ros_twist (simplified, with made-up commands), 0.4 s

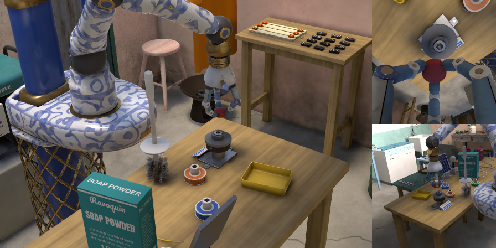R 427 146 981, 0 1 -100, -98 -19 0, 30, tips 0 -22 146, 20 11 145, -20 12 145. Base. Camera 1116 -973 1715, -51 70 -51, 82 57 -5

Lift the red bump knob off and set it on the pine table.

twist: {linear: {x: -0.048, y: 0.186, z: -0.056}, angular: {x: 0.00, y: 0.02, z: -1.30}}
gripper: {position: 0.015}
thumb: {thumb_x: 0.000, thumb_y: 0.000, thumb_z: 0.000}
index: {index_x: 0.000, index_y: 0.000, index_z: 0.000}
middle: {middle_x: 0.000, middle_y: 0.000, middle_z: 0.000}
cmd_vel: {linear: {x: 0.000, y: 0.000}, angular: {z: 0.000}}
